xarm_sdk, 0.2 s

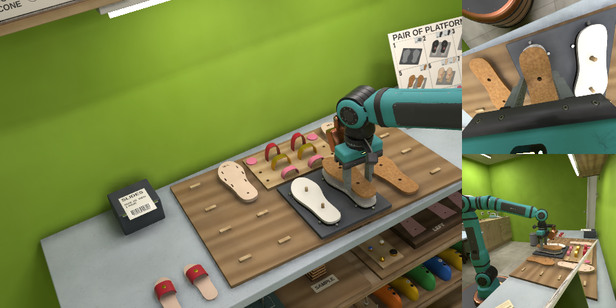R 556 1 896, 0 0 -100, 40 91 0, 51. Camera 15 870 1746, 62 -53 -58, -71 -69 -13
arm.set_servo_cartesian([555.5, 0.5, 895.7, -179.9, 0.0, 156.2])
arm.set_gripper_position(396)

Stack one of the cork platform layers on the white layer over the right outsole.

arm.set_servo_cartesian([555.4, 0.8, 894.4, -179.3, -0.1, 156.7])
arm.set_gripper_position(320)
